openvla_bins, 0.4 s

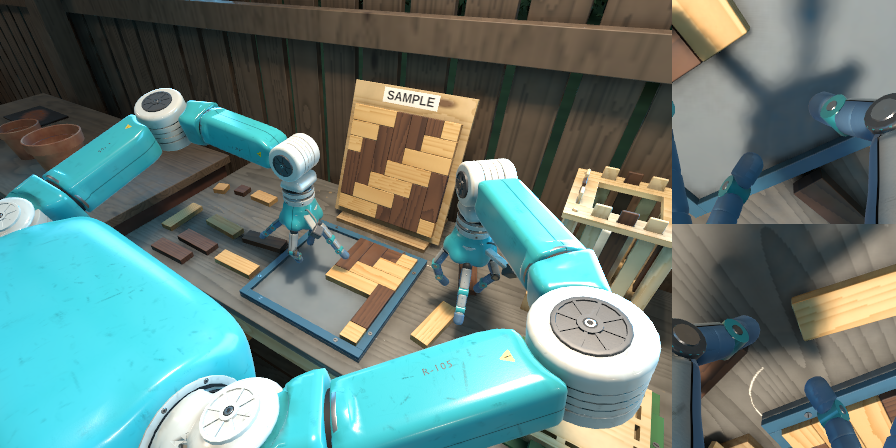R 229 108 698, 4 79 61, -95 -17 27, 42, tips 0 -28 124, 96 0 108, 0 28 123, -94 0 111. L -65 52 804, 4 79 61, -34 58 -74, 43, tips 0 28 123, 90 0 114, 0 -28 123, -96 0 108. Base. Camera 588, -4 -80 -60

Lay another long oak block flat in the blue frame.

136 122 141 128 127 127 85 128 128 128 128 128 128 128 128 128 128 128 128 109 121 139 128 135 133 86 128 128 128 128 128 128 128 128 128 128 128 128 128 128 128
